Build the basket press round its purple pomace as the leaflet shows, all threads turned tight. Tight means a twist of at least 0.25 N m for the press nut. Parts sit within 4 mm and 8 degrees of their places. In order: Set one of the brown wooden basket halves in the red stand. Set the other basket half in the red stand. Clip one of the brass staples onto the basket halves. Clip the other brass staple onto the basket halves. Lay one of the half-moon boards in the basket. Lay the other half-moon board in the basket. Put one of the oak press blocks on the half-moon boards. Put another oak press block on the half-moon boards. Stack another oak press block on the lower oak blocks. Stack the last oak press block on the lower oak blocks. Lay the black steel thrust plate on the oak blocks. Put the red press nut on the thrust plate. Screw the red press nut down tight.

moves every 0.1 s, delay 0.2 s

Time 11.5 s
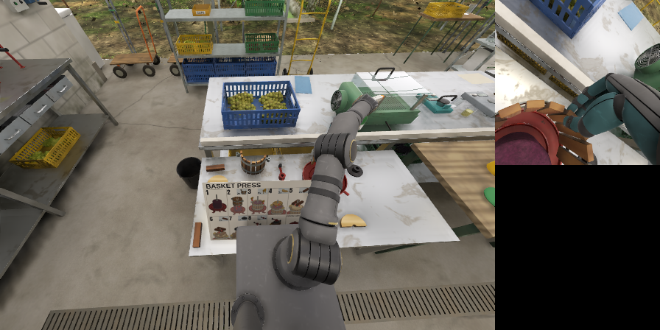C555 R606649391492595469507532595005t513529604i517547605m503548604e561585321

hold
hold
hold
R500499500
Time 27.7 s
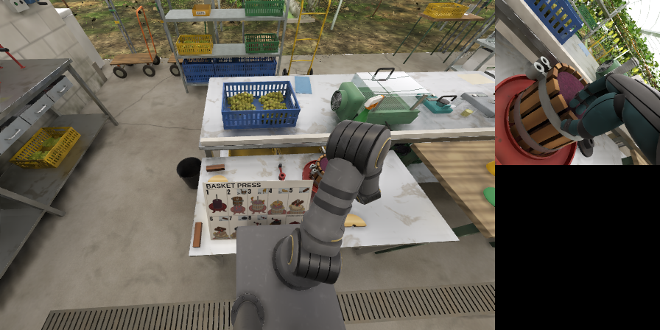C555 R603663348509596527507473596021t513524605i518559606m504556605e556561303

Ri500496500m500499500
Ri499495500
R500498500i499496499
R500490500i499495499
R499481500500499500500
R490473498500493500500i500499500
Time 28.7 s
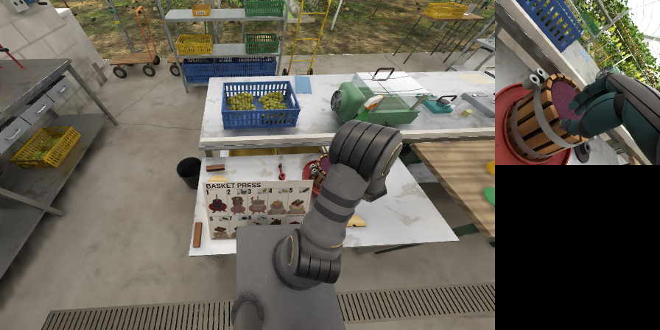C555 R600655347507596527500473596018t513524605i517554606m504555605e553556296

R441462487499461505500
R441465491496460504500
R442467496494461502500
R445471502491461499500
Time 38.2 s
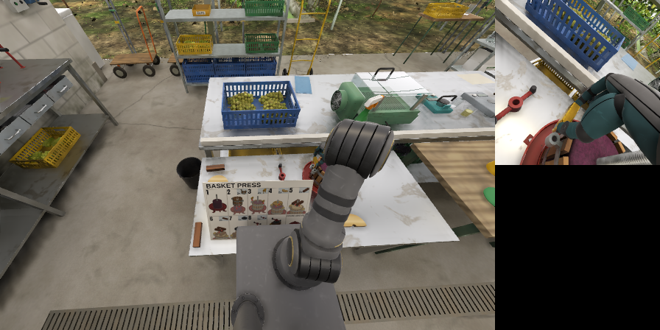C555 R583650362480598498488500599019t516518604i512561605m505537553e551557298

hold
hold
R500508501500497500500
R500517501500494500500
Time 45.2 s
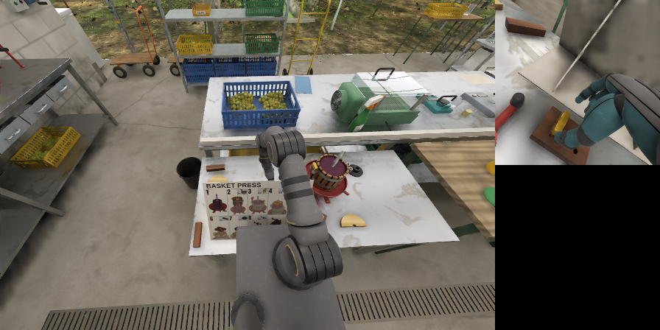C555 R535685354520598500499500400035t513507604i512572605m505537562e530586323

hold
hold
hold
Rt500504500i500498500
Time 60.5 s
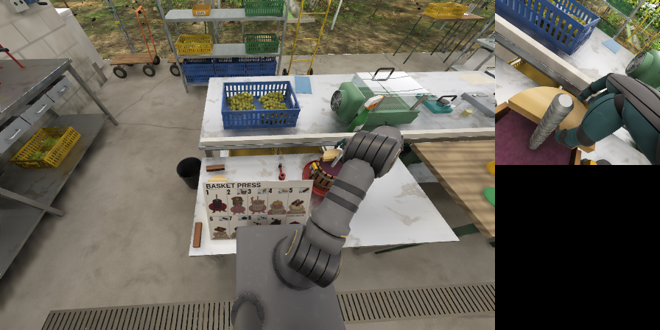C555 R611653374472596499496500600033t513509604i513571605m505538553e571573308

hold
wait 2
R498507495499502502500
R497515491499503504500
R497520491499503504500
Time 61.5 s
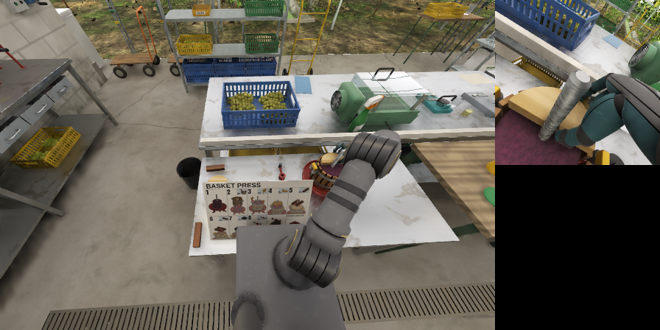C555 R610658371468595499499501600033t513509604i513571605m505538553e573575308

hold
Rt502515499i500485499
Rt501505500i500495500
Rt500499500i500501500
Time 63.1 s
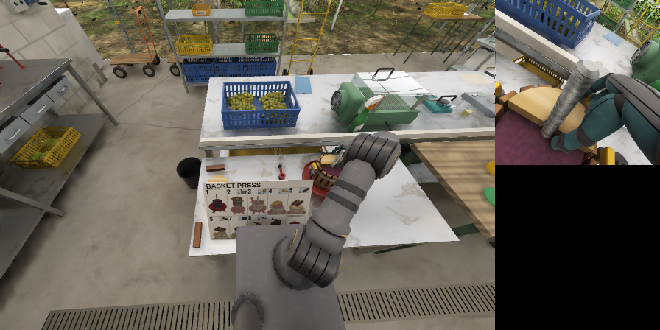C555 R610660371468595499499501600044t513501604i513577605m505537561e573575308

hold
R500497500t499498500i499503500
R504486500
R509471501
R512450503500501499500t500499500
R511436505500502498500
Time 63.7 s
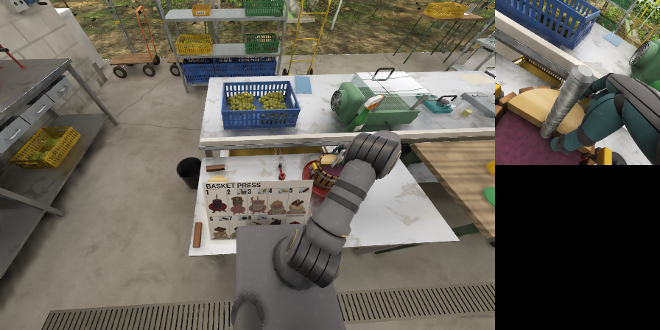C555 R611657371468595499499501600047t513499604i512580605m505537562e573575308

R500430509500505496500
R487435513500508494500
R467447519500512492500
R451460523499513489500e450469483
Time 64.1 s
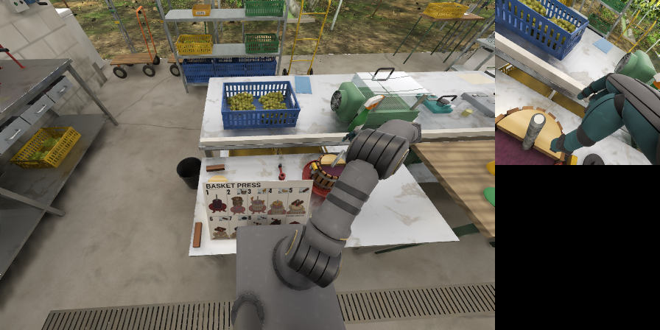C555 R614636373471596500503501600047t512498604i512580605m505537562e570569305

R436474526498510487500
R428483528498505486500
R425491528498500486500
R426496527499496486500
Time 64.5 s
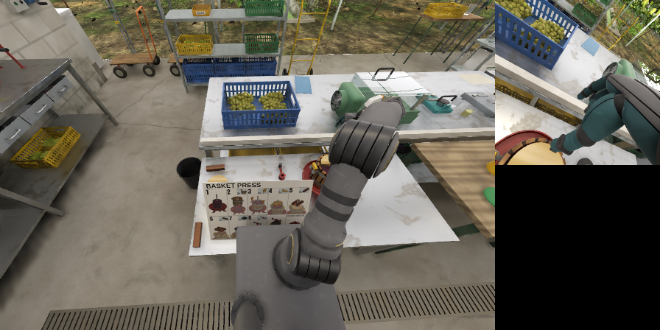C555 R597623381484599501517501599047t512498604i512580605m505537562e554558299

R435499523499494488500
R448501518499494490500
R469501511499496494500
hold
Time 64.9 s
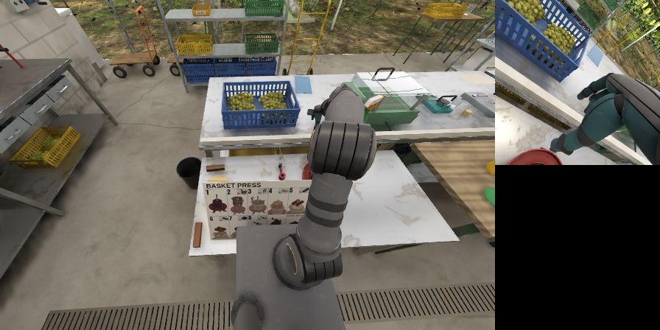C555 R573621390500600500513500599048t512498604i512580605m505537562e542554295

hold
hold
B499500500
B492502500
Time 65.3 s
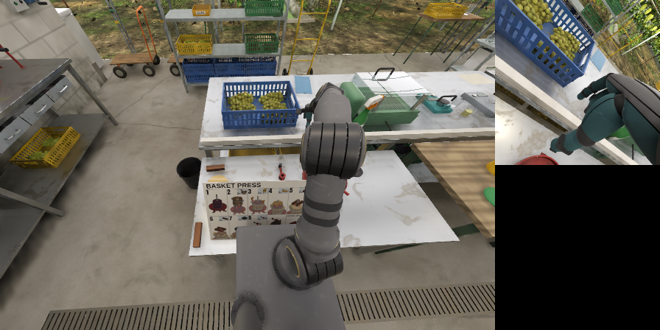C555 R568622392504600499510501599048t512498604i512580605m505537562e538555295

B480506500
B466510500
B453514501
B445516501
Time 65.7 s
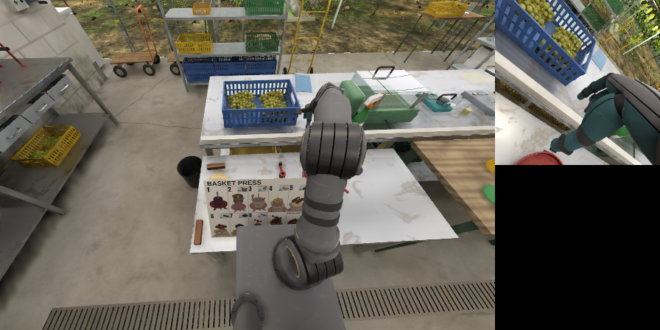C555 R568622391504600499510501599048t512498604i512580605m505537562e539555296

B440517500
B441517500
B445516501
B453514501
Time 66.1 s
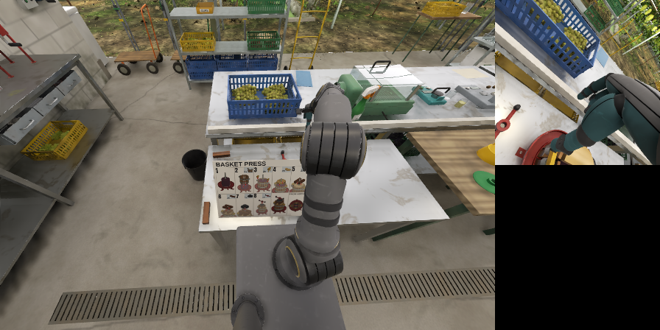C555 R568622392504600499510501599048t512498604i512580605m505537562e539555299

B464511500
B479506500
B492504500
B499509500
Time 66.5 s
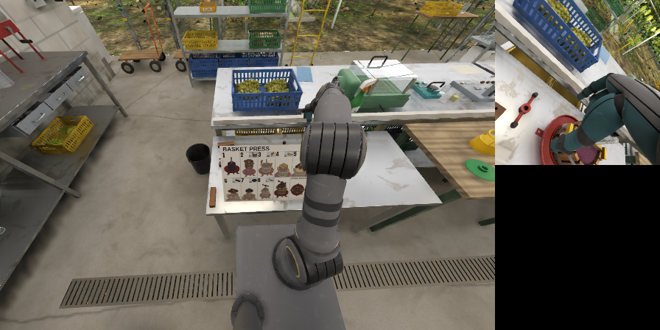C554 R568621392504600499510500599048t512498604i512580605m505537562e539555298

B500521500
B499534500
B498545500
B497554500
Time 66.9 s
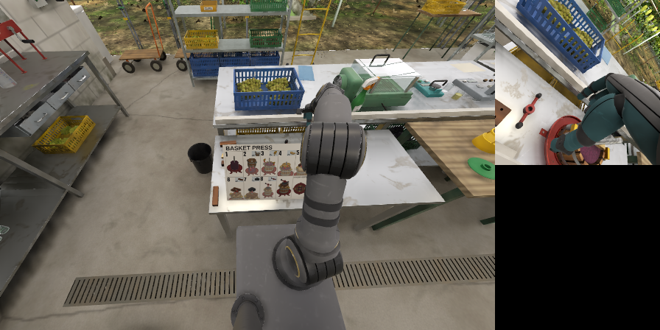C555 R568622392503600499510501599048t512498604i512580605m505537562e539555295

B496562500
B496566500
B496568500
B496567500
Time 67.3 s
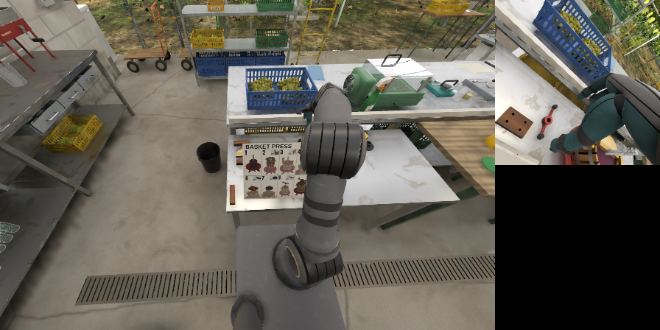C555 R568622391504600499510501599048t512498604i512580605m505537562e542555295

B496564500
B496558501
B497550501
B498540500
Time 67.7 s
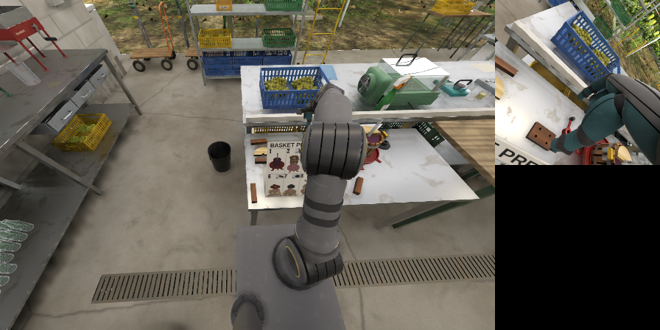C555 R568622391504600499510501599048t512498604i512580605m505537562e542555294

B498529500
B499516500
hold
hold
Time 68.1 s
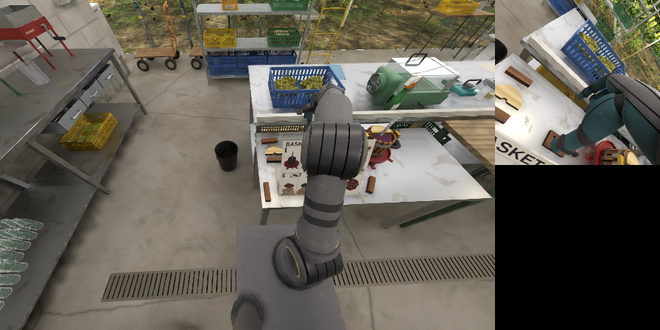C555 R568622391504600499510501599048t512498604i512580605m505537562e540554294

hold
hold
hold
hold
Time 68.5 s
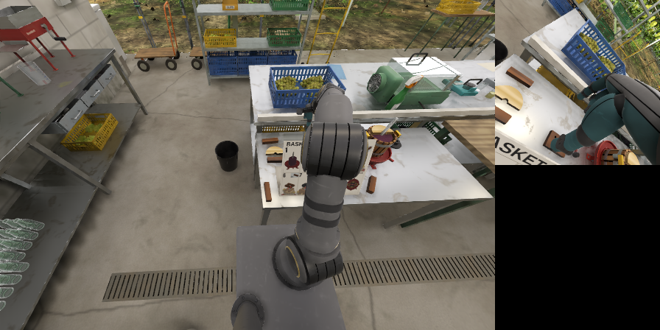C555 R568622391504600499510501599048t512498604i512580605m505537562e539555294

R494510503500502497500
R486521509500505493500
R476537517499506489500
R471547523499506487500
R468555527499504487500
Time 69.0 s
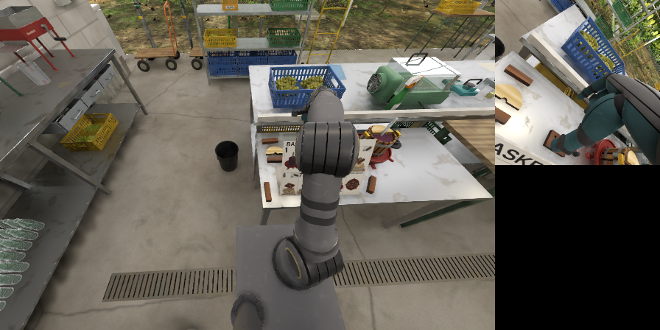C555 R565626393508600498514501599048t512498604i512580605m505537562e537555295

R468559529499502488500
R470561529499498490500
R474563528499495491500
R477564526500491492500
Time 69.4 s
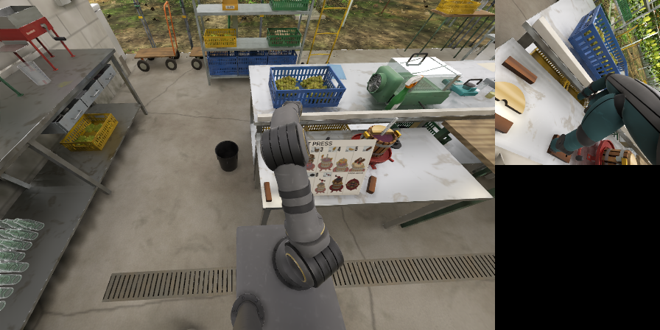C555 R555645402523597495518500598048t512498604i512580605m505537562e524567306

R479566524500488492500
R481566522500487493500
R484565520500487494500
R489557514501490496500
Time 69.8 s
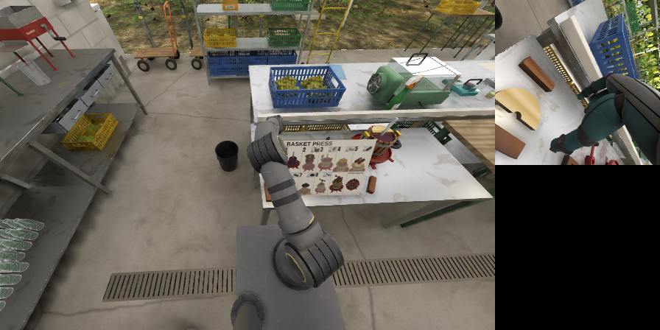C555 R547667412534594497508500600047t512498604i512580605m505537562e517585317

R494545509501493497500
R498527503
hold
hold
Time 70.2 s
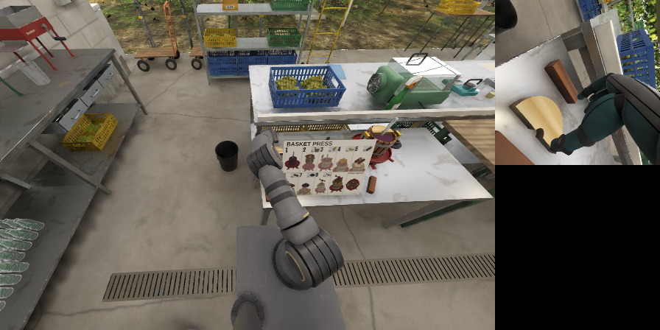C555 R543687417539592501496500600047t512498604i512580605m505537562e517601322

R500499499
hold
R501501499
R501512500
R502524500
R501530499
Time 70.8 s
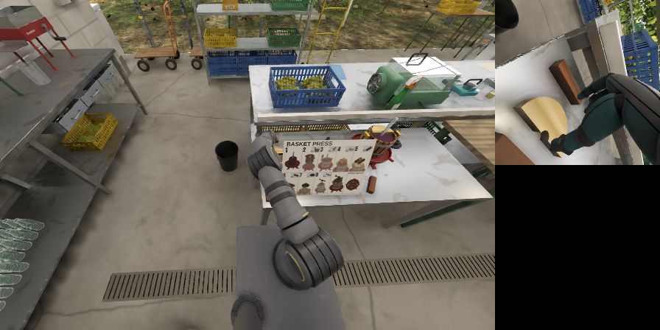C555 R543688417539592502496500600047t512498604i512580605m505537562e518604323

R501527499
R501517499
R501508499
hold
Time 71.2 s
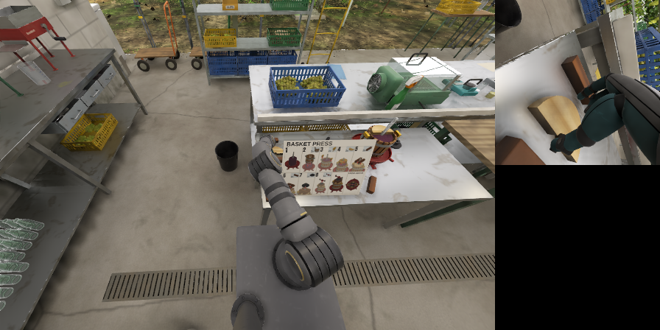C555 R543697418539592502496500600047t512498604i512580605m505537562e519612324

hold
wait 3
R501498498
hold
hold
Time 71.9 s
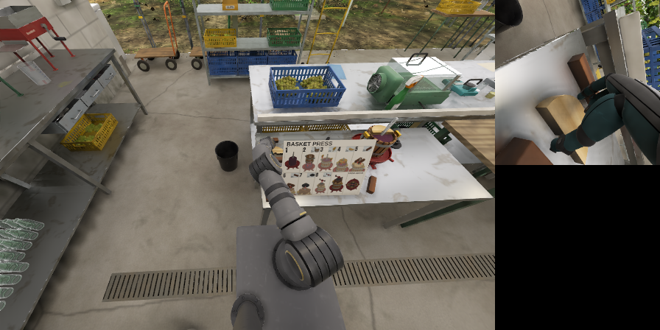C555 R543699418539592502496500600047t512498604i512580605m505537562e519614324

R500499498
hold
hold
Rt500503500i500498500
Rt500505500i500496500
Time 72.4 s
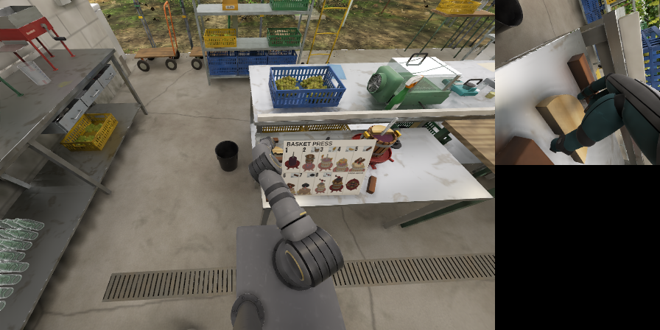C555 R543699417539592502496500600047t512498604i512580605m505537562e519613324

Rt500505500i500496500
Rt500504500i500496500
Rt500504500i500496500
Rt500504500i500496500
Ri500496500
Rt500503500i500496500
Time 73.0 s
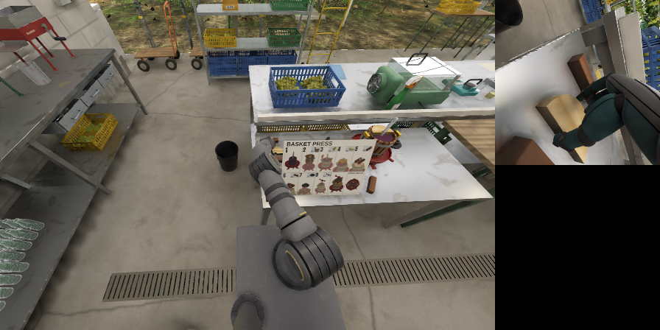C555 R543699417539592502496500600038t513505605i512574605m505537562e519613324

Rt500502500i500498500
Rt501509500i501491500m500500498
Rt501517499i502483499m500500497
Rt501519498i502481498
R501497499t501520497i501480497m500500497
R502485499
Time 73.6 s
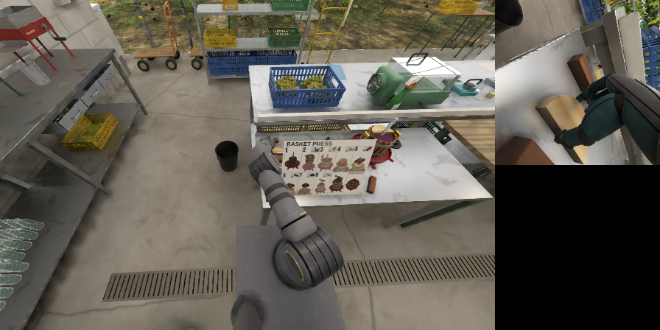C555 R543699417539592502496500600033t513508605i513571606m505537560e519613324

R503468498m500500497
R509447497499501501500
R517434495
R528428493497501500500m500500498
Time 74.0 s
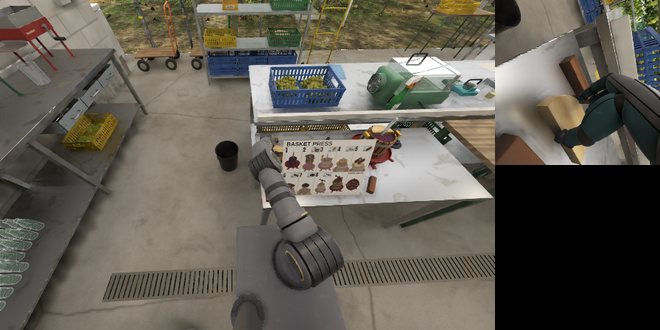C555 R544693417539592502496500600033t513508604i512570605m505537557e518609324

R536428490497501500500e518449490
R543431486496503500500
R546434481496506500500m500500498
R541435472496511500500
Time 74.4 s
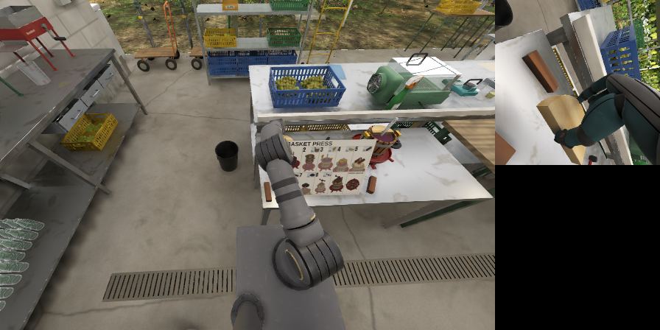C555 R553669415539592499497502600033t513508604i512570605m505537555e522590321

R534436464496517500500
R523437456497523500500
R517438450497528500500
R511439446498531499500
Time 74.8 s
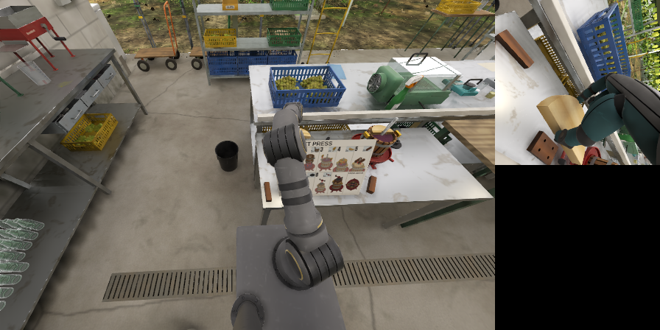C555 R566646405537592489511507599033t513508604i512570605m505537553e526575314

R508440443498533499500
R505442442498534499500
R502445443498534500500e483489474
R500453450498530500500
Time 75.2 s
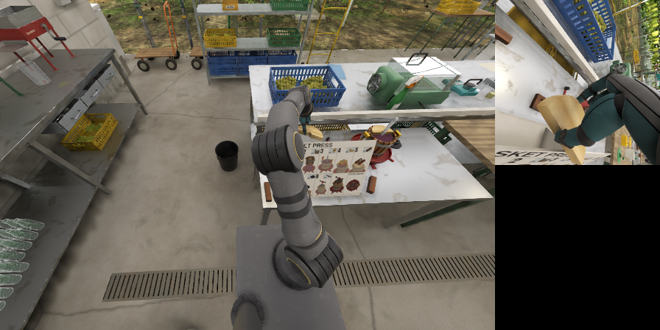C555 R570625386530592475545509589033t513508604i512570605m505537553e519565302

R499463460499525500500
R499477475499516499500
hold
R500496496
